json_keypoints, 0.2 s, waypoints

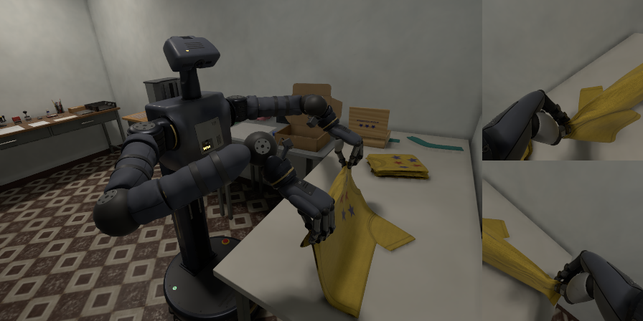R 618 -186 182, 10 1 -99, 99 11 10, 0, tips 16 38 124, 23 52 126, 4 50 126, -12 47 121, -28 49 109. L 577 174 182, 10 1 -99, -99 -11 -10, 1, tips 15 -34 125, 21 -50 126, 5 -51 125, -12 -48 122, -27 -49 110. Base. Camera 768 -598 561, -59 69 -42, 78 62 -8
{"right": {"points": [605.5, -186.6, 301.6, 608.0, -186.8, 181.3, 627.8, -184.6, 183.3], "thumb": [16.2, 38.0, 124.4], "index": [23.5, 51.6, 126.0], "middle": [3.8, 50.5, 125.6], "ring": [-12.5, 47.3, 121.2], "little": [-27.6, 48.8, 109.5]}, "left": {"points": [565.1, 172.9, 300.9, 566.5, 172.9, 180.5, 587.6, 175.2, 182.6], "thumb": [15.3, -34.3, 124.9], "index": [21.0, -50.1, 125.6], "middle": [4.7, -51.0, 125.4], "ring": [-12.4, -47.6, 122.1], "little": [-27.2, -48.9, 109.5]}, "base": [0.0, 0.0, 0.000]}

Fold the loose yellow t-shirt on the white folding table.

{"right": {"points": [614.6, -176.1, 340.8, 623.9, -174.9, 220.7, 643.3, -171.7, 223.9], "thumb": [18.9, 68.9, 108.9], "index": [19.3, 32.5, 117.1], "middle": [5.0, 41.7, 120.7], "ring": [-12.5, 47.5, 121.6], "little": [-27.7, 49.2, 109.4]}, "left": {"points": [530.5, 174.2, 340.1, 539.2, 175.8, 220.0, 558.7, 179.0, 223.1], "thumb": [19.4, -69.1, 108.9], "index": [18.9, -30.7, 116.7], "middle": [4.7, -42.1, 120.9], "ring": [-12.4, -47.7, 122.0], "little": [-27.6, -49.3, 109.5]}}
